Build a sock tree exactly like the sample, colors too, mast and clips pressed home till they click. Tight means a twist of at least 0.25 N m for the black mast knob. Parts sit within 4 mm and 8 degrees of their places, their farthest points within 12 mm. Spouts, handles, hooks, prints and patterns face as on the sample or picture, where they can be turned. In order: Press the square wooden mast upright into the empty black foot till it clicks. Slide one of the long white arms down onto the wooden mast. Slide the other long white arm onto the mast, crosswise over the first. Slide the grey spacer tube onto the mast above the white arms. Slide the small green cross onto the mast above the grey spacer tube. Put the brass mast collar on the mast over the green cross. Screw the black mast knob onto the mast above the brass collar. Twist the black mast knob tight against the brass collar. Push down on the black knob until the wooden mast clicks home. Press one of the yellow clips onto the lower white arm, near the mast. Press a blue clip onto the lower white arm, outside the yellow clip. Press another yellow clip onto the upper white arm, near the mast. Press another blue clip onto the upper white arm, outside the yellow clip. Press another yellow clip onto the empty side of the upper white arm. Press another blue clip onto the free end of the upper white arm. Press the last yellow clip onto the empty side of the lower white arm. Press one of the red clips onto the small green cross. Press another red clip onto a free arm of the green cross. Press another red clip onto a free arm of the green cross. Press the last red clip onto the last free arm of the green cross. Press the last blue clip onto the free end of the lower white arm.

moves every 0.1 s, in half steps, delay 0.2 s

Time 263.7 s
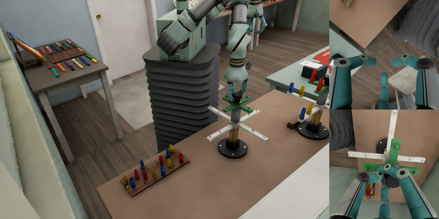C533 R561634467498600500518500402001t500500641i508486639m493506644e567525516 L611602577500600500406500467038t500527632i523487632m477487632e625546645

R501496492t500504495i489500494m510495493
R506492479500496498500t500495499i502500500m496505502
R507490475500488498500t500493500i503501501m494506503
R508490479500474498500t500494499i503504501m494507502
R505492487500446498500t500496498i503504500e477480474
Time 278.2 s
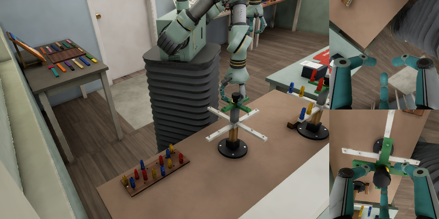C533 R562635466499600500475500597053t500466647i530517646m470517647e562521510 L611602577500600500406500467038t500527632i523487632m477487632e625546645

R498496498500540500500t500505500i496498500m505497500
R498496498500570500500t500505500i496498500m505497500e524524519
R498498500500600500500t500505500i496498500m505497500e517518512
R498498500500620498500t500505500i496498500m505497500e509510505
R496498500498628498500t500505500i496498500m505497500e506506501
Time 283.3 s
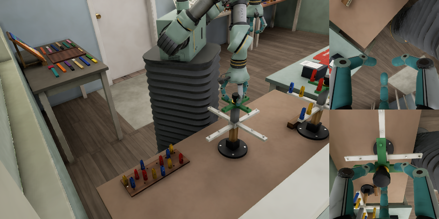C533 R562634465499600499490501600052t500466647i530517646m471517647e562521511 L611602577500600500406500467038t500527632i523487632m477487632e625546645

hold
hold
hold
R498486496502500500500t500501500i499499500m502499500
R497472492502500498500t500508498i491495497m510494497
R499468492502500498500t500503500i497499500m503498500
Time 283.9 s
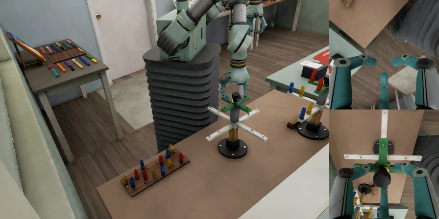C533 R562634465499600499490501599052t500466647i530517646m471517647e562521511 L611602577500600500406500467038t500527632i523487632m477487632e625546645

R497474494502500498500t500506499i492496498m508495498
R498484498t500514495i483490493m517490492
Rt500500501i502501501m498502501
Rt500496502m493504503
Rt500494502i508504503m491505503
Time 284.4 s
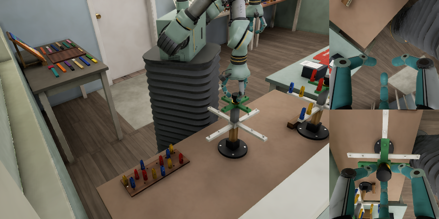C533 R563630464500600500489500599031t500474645i520512644m481511644e560519512 L611602577500600500406500467038t500527632i523487632m477487632e625546645

Rt500497501i504502501m495503501
Rt500499500i501500500m499501500
Rt500502500i499499500m502499500
Rt500506500i496498500m505497500
Ri496498500
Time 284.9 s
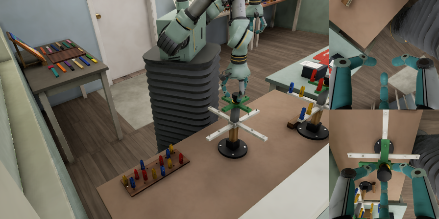C533 R563629464500600500490500599045t500469647i527515647m473516647e560519512 L611602577500600500406500467038t500527632i523487632m477487632e625546645

Rt500506500i495498500m505497500
Rt500506500i496497500m505497500
Rt500506500i496497500m505497500
Rt500502499i498499499m503498499
Rt500511495i485492493m515491492
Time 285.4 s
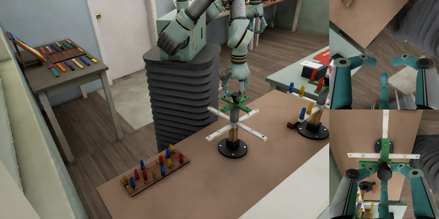C533 R563629464500600500490500599033t500477647i522513647m479512647e560519512 L611602577500600500406500467038t500527632i523487632m477487632e625546645

Rt500520489i474485484m526485483
Rt500526486i469482479m531482478
Rt500525486
hold
hold
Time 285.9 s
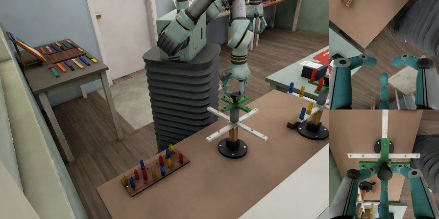C533 R563630464500600500490500599028t500479646i521512646m481511646e560519512 L611602577500600500406500467038t500527632i523487632m477487632e625546645

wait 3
R498496500
hold
hold
R498496500500508500500
R496496500500518500500
R496496500500534500500
R498496500500548500500e517516512
R498496502500562500500e515512510
R496496502500570500500i467486480m527481480e506506503
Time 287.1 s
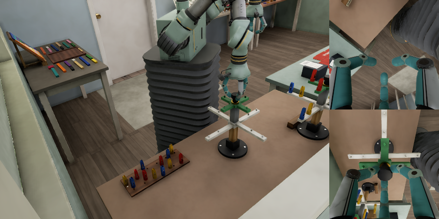C533 R563630464500600500502500600028t500479646i522511646m483512646e562520514 L611602576500600500406500467038t500527632i523487632m477487632e625546645

R496498500500500500500i465489480m524479481e504504500
Ri462492479m520477482
Ri461493479m518475483
hold
hold
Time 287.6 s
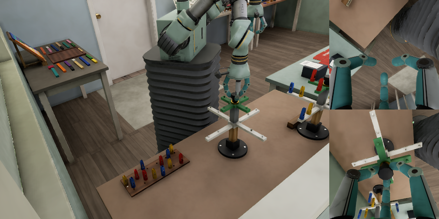C533 R563630464500600500516500599028t500480646i525509646m486514645e562521514 L611602577500600500406500467038t500527632i523487632m477487632e625546645

R498498500500504500500
R498498500500520500500e508506501
R498498500500536500500t501523487i462492479m521476481e504504500
R498498500500536498500
Rt501523488i461493479m520475482
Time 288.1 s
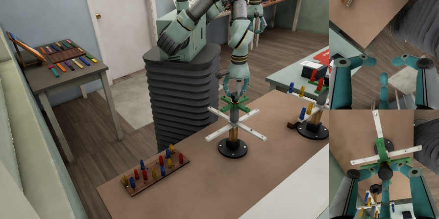C533 R563630464499600500519500598028t500480646i524509646m486514645e563521514 L611602577500600500406500467038t500527632i523487632m477487632e625546645

R496498502t501523488m520474482
Rt501523487
Rt501523487i461494478
R496498502500500500500t501523487m520473481
R496498500500482500500t502523487
R496498500500464500500t502523487i460495478
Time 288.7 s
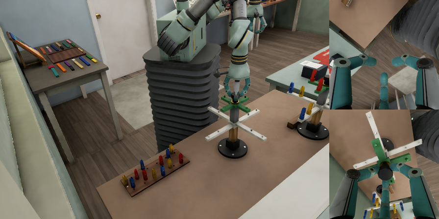C533 R563630464500600500531500595028t500480646i524509646m485513646e562521514 L611602576500600500406500467038t500527632i523487632m477487632e625546645

R496498500500466500500t502523487m520473481
Rt502523488i462492478m522474481
Rt502523487m525476480
Rt502523487i465490479
Rt502523487
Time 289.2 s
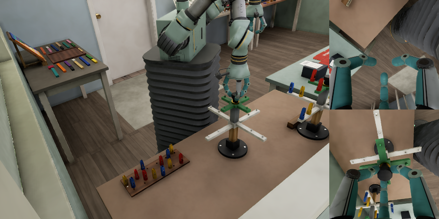C533 R563630464500600500513500599028t500479646i520513646m481510646e560519512 L611602577500600500406500467038t500527632i523487632m477487632e625546645

Rt502524487m526477480
R498500500t502524487i466490479
R496504500t502524487
R496508500t502523487
R496512500t502523487m526478480
R496516500t502523487
R496518500t502523488
Rt502523488i467489480m527478481
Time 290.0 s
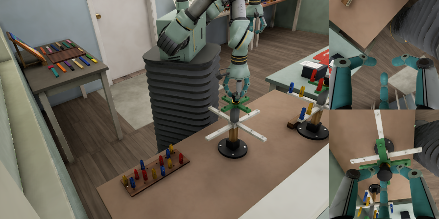C533 R563630464500600500512500599028t500479646i519513645m480510646e560519512 L611602577500600500406500467038t500527632i523487632m477487632e625546645

Rt500524487i472482481m531484480
hold
R496516502
hold
hold
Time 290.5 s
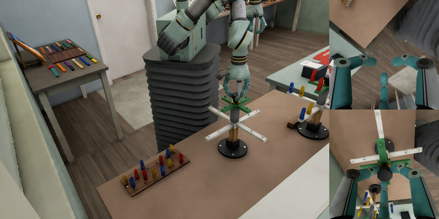C533 R563630464500600500513500599028t500479645i521512645m481511645e561519511 L611602577500600500406500467038t500527632i523487632m477487632e625546645

R496512500
R496508500
R496504500
R496502502
hold
R494502503
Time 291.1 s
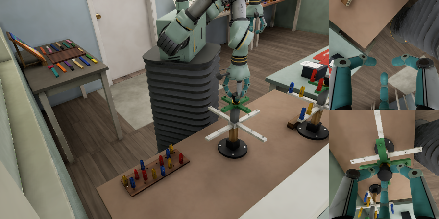C533 R563630464500600500513500599028t500479645i521511645m482511645e561520512 L611602577500600500406500467038t500527632i523487632m477487632e625546645

hold
hold
R496500500500514500500
R496500500500528500500
R496498500500538500500e517514510
R494498503500540500500i468485481m528481481
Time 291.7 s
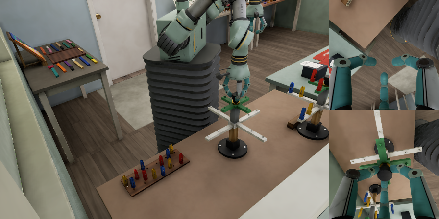C533 R563630464500600500517500599028t500479645i521511645m482512645e561520513 L611602577500600500406500467038t500527632i523487632m477487632e625546645

R494496503500540500500e511508505
R492496503500538500500i465488481m524479482
hold
R491498505500516500500i463491480m521476482
Ri463492479m521474481
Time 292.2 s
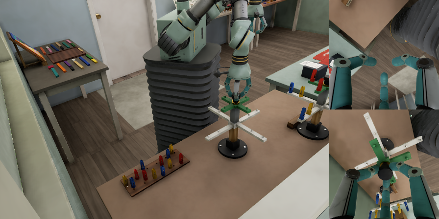C533 R564630464500600500540500591028t500479645i525507646m487515645e563521514 L612602576500600500406500467038t500527632i523487632m477487632e625546645

R494498503
Ri463494479m521473480
hold
R494498503502512500500i462495479m520471480e499500494
R494498503502518500500
R494498503500518500500t501524488i461496479m520470480
